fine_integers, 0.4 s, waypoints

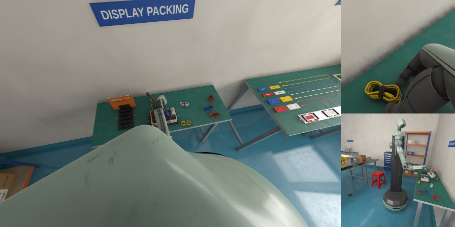R 298 628 805, -26 58 -77, 97 17 -19, 22, tips 19 28 149, 20 85 150, 8 53 89, -14 48 80. Base. Head 56 59. Camera 68 56 1597, 29 43 -85, 83 -56 0
29755,62750,80519,-16594,-18567,-3650,2178,1936,2789,14870,1958,8474,15009,833,5281,8915,-1354,4844,7961,0,0,0,9720,10240

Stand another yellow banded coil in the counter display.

29723,62872,80432,-16508,-18612,-3657,1387,1936,3368,14870,2071,7872,15010,744,5225,8902,-1354,4844,7866,35,-2,-1,9707,10240
